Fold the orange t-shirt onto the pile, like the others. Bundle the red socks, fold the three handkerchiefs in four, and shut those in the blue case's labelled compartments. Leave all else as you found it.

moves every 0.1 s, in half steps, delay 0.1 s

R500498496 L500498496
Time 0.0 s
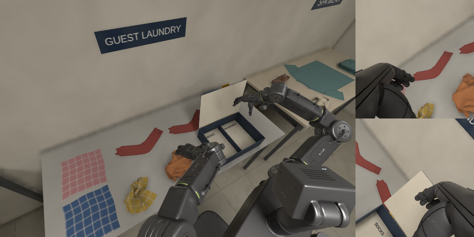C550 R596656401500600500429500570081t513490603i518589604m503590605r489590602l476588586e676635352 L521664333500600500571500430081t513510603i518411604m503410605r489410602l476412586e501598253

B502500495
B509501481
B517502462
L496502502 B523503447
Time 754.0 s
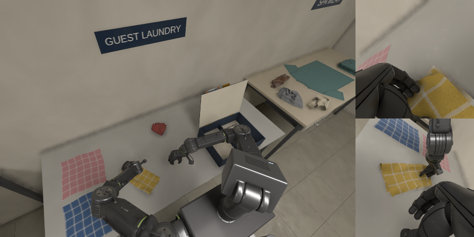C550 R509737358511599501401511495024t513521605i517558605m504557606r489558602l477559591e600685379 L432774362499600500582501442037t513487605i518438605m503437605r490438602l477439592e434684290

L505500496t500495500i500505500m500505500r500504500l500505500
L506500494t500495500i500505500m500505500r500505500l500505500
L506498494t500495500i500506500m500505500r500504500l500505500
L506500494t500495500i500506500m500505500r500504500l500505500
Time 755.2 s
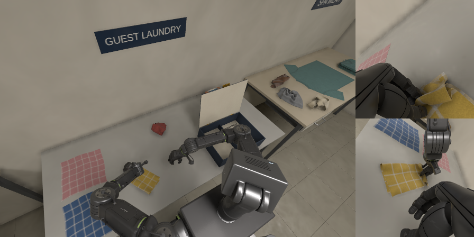C550 R509737358511599501401511495024t513521605i517558605m504557606r489558602l477559591e600685379 L434774360499600500582501442006t512472605i518455606m503453606r490453602l476457592e434684289

L505502496t500496499i499503499m500507499r500505500
L506502494t501495499i499503499m500503499r500506500
L506502494t501489497i499506498m501504498
L507500495t502484495i499508497m501504497
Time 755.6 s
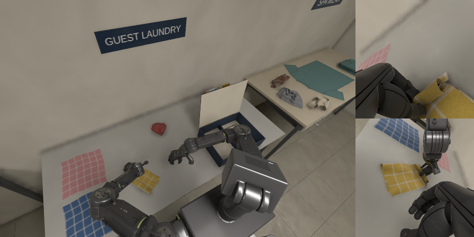C550 R509737358511599501401511495024t513521605i517558605m504557606r489558602l477559591e600685379 L435774359499600500582501442001t512471606i518457606m503457606r490459603l477460592e434684288

L507500495
L507500495m500505498
L506500494i499509497
hold
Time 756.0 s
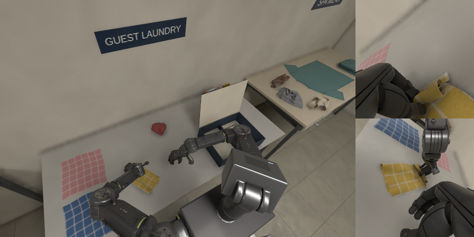C550 R509737358511599501401511495024t513521605i517558605m504557606r489558602l477559591e600685379 L436774359499600500582501442000t512470605i518457606m503457606r489461603l477460592e433684288

hold
hold
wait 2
L501502498e502510497
Le503534479
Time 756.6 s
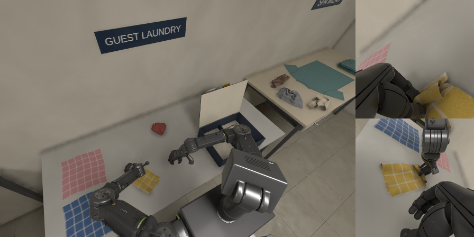C550 R509737358511599501401511495024t513521605i517558605m504557606r489558602l477559591e600685379 L436774358499600500582501442000t512470605i517458606m503457606r489461603l477460592e433685288

Le505558459
L501500498e510572450
Le516576452
Le524576454
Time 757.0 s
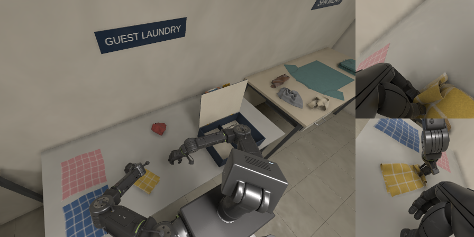C550 R509737358511599501401511495024t513521605i517558605m504557606r489558602l477559591e600685379 L437774359500600500582500442000t512470606i517458605m503457606r489461603l477460592e435695280

Le530576457
Le536574461
Le544576463
Le553576468
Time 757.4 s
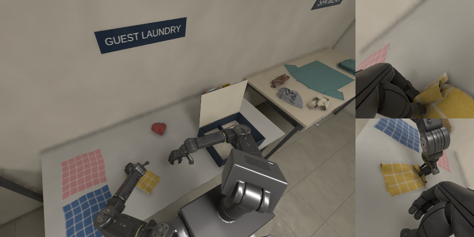C550 R509737358511599501401511495024t513521605i517558605m504557606r489558602l477559591e600685379 L437774359500600500582500442000t512470606i517458605m503457606r489461603l477460592e438705275

Le562576473
Le569574477
Le576572484
Le584570491
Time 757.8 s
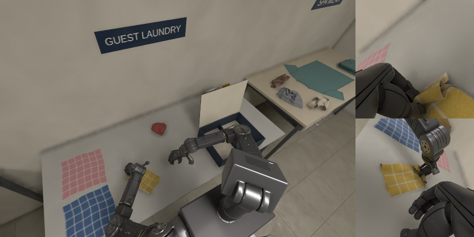C550 R509737358511599501401511495024t513521605i517558605m504557606r489558602l477559591e600685379 L437774359500600500581500442000t512470606i517458605m503457606r489461603l477460592e451721269

Le593564499
L498502496e600558507
Le607550516
L499500495501498503500e605542522
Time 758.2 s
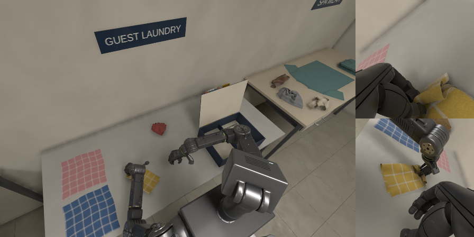C550 R509737358511599501401511495024t513521605i517558605m504557606r489558602l477559591e600685379 L437774359500600501581500442000t512470606i517458605m503457607r489461603l477460592e463729269

L502492492501498505500e574526513
L505482491504498509500e534512497
L510468490508498514500e503504479
L516458488512496519500e499506469
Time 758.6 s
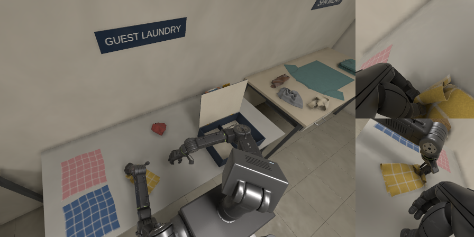C550 R509737359511599501401511495024t513521605i517558605m504557606r489558602l477559591e600685379 L437772358497600502582504443000t512470606i517458605m503457607r490462603l477460592e476734270

L525454485513496521500
L532454481515496522500
L537460475515498522500
L541468473515498522500
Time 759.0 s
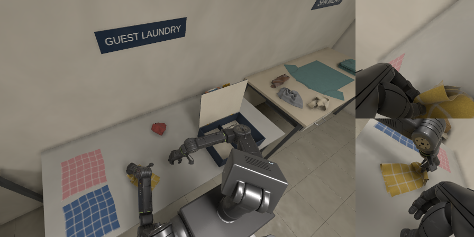C550 R509737358511599501401511495024t513521605i517558605m504557606r489558602l477559591e600685379 L441764356484598510582519445000t512470606i517458605m503457607r490462603l477460592e477736264

L545478471515496522500
L548486470515496522500
L551494467515496522500
L551504467514496524500
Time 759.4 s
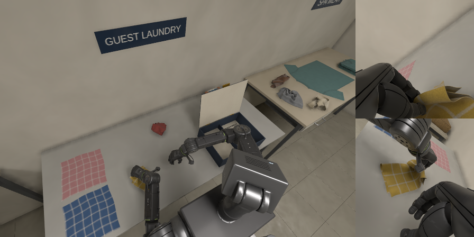C550 R509737359511599501401511495024t513521605i517558605m504557606r489558602l477559591e600685379 L448760351471594519579535449000t512470606i517458605m503457607r490462603l477460592e483738256

L550514469514496524500
L547524472515496525500e532500461
L542534476515496525500e514498469
L535542479516496528500e497498477
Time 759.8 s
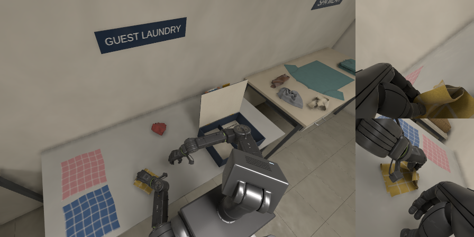C550 R509737359511599501401511495024t513521605i517558605m504557606r489558602l477559591e600685379 L456762346457587526574550455000t512470606i517458605m503457607r490462603l477460592e491739248

L525540485514496524500e494498490
L513532489511498520500e499500497
L506520494e502500501
hold
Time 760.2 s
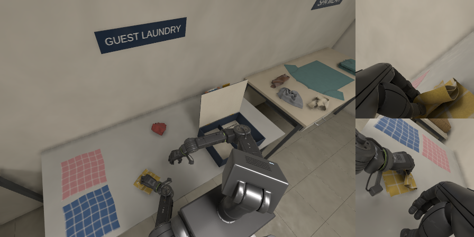C550 R509737359511599501401511495024t513521605i517558605m504557606r489558602l477559591e600685379 L459769344444577532566564461000t512470606i517458605m503457607r490462603l477460592e491738245

hold
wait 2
L501498498499500497500t501487496i500506498m501503498r500498500l499498500
L500496500497500494500t501500499i501493501m500491500r499489501l497489502
L497494501496500491500t500516500i500479502m500482500r498476502l498475502
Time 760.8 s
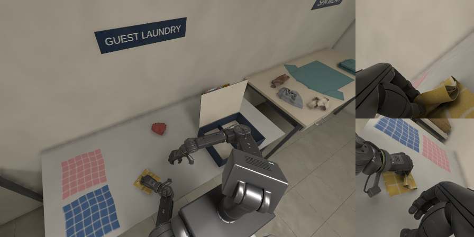C550 R509737359511599501401511495024t513521605i517558605m504557606r489558602l477559591e600685379 L460769344445577532567564461000t512470605i518458605m503456607r490461603l476459592e491738245

L495494501496500491500t500524499i500473500m500473499r499471500l500472500
L493494500495500493500t500523499i500474499m501480499r500479499
L492492502495500493500t500513499m501487499r502490498l501489498
L494492503495500493500r501493499l502494499
